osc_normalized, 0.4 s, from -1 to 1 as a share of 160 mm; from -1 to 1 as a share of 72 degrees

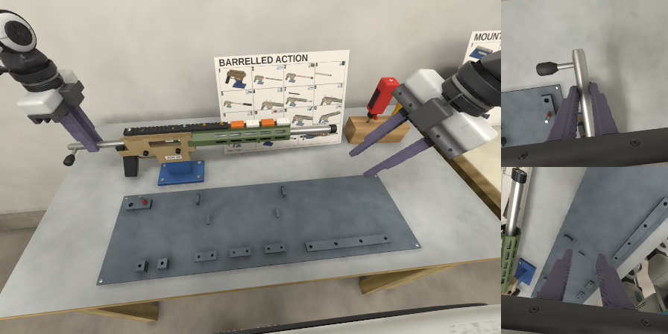R 396 -264 1023, 16 34 -93, -90 -33 -28, 38. L 580 358 956, 0 -1 -100, 100 0 0, 18. Base. Head -6 51. Camera 146 -8 1343, 63 -7 -78, -10 -99 0

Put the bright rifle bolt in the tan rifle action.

[0.000, 0.000, 0.000, 0.000, 0.000, 0.000, 0.40, 0.002, -0.062, -0.002, 0.000, 0.000, 0.000, 1.00, 0.000, 0.000, 0.000, 0.000, 0.000]
